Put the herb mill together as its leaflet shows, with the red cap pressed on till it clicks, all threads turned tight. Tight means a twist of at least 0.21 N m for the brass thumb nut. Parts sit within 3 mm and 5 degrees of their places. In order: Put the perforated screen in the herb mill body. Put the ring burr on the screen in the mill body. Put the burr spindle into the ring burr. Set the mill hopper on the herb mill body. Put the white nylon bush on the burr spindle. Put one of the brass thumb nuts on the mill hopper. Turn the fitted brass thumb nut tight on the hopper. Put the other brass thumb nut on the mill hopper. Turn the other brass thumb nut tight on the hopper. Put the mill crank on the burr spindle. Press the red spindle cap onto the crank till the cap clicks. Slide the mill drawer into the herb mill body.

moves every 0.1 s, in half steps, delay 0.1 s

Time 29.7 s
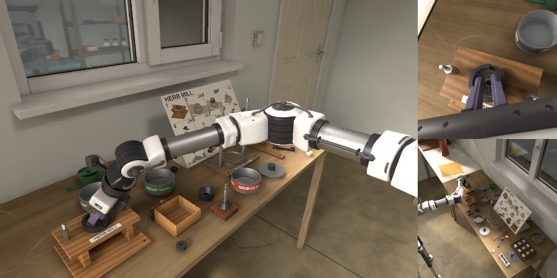C527 R433627382447584513524500597021e550566397

hold
R500494500
R500470500
R500450500
R500462500
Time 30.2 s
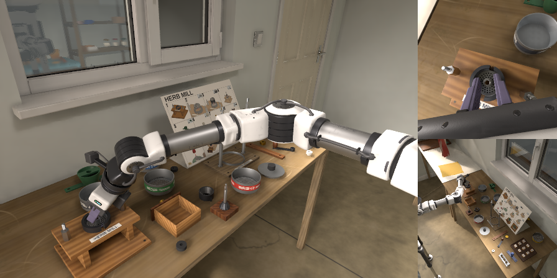C527 R434623382447584513524500597025e551564398

R500486500
hold
hold
R516476525501504498540
R531454554499508496540
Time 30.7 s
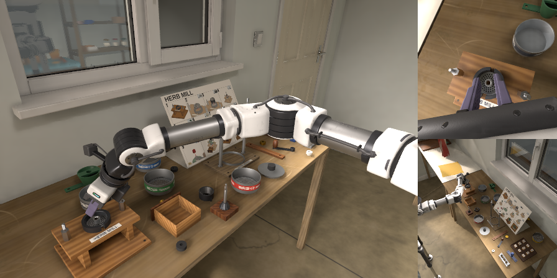C527 R434619382447584513524500597025e551562398

R541446571498512493540
R545450579498512493540
R553458581498514493540
R560466583498514491531
R568478578496514491500
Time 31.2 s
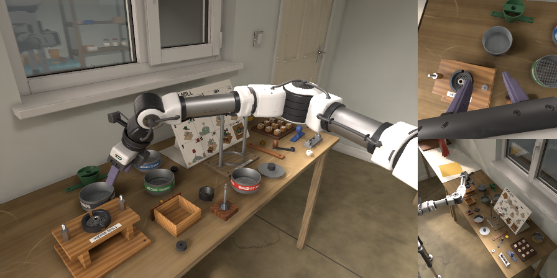C527 R447606403454587517536500593064e561554405

R573490574496514493500
R581498568498514493500
R587500561498514493500
R591504554496514493500
R595510547496512493500
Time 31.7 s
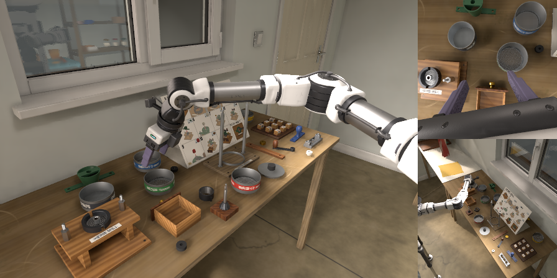C527 R469604421463590520548500588074e578551413

R594524536496512493500
R592540527496514493500
R588556518496514493500
R584564512496514493500
R574566510496514493500
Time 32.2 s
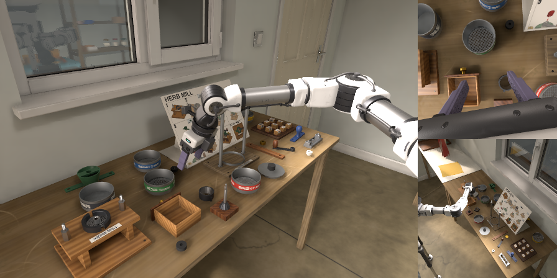C527 R494614429471593521558500581074e599552418

R566562508495512495500
R548556505497508497500
R531544502497506497500
R516526502
R506512502
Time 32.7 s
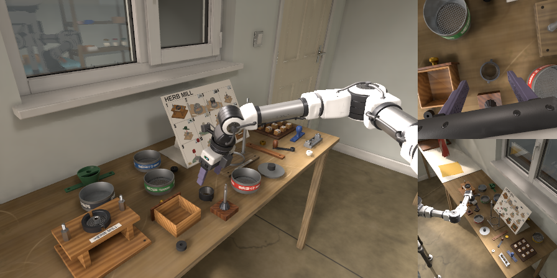C527 R508629430476595520565500576074e610558419

hold
hold
hold
R496524505
R491548512
R489554509
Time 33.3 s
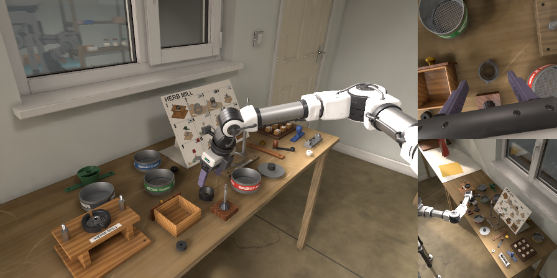C527 R508632431476595520565500576074e610560419

R492546506
R496536505
R496528505
R498518501
R498508501
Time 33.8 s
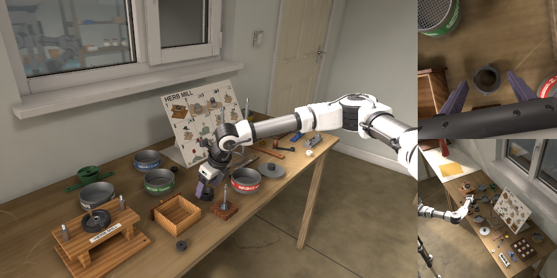C527 R506643433476595520565500576074e607567419

hold
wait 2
R500500500500500500460
R500500500500500500460
R500500500500500500460
hold
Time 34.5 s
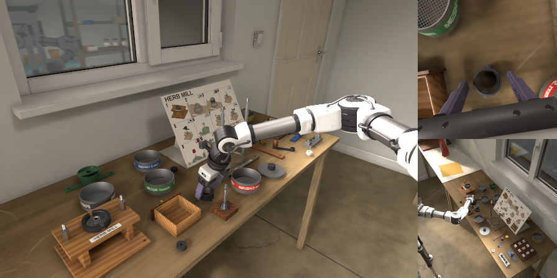C527 R506645433476595520565500576066e607567419

R500500500500500500460
R500500500500500500490
R501486498500500500490
R499462498500500500490
R493440488500498500500
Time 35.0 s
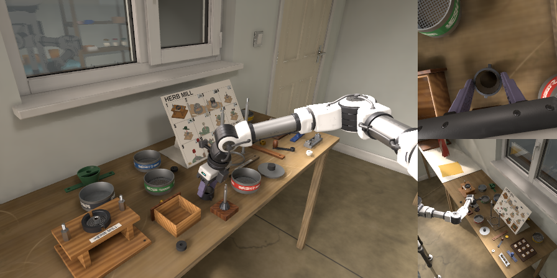C527 R506643433476595520565500576051e607567419

R486426469500496500500
R476418452500492500500
R472412445501492498500
R468412442501492498500
R465416439500492500500
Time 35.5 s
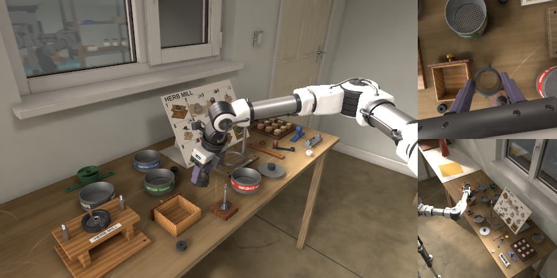C527 R500621422476595519561500579051e604556419

R458424433500492500500
R448436426500492500500
R438456423500492500500
R427480424500490500500
R418494428499490502500
